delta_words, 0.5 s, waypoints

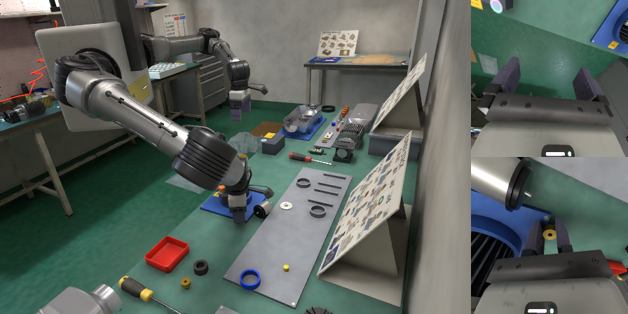R -39 618 794, 0 100 0, 0 0 -100, 23. L -9 405 1193, 0 100 0, -40 0 -92, 94. Base. Camera 637, -4 45 89, 100 8 0

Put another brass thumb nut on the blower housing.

R left 2 up 173 away 25 ccw 10 close 22 L right 0
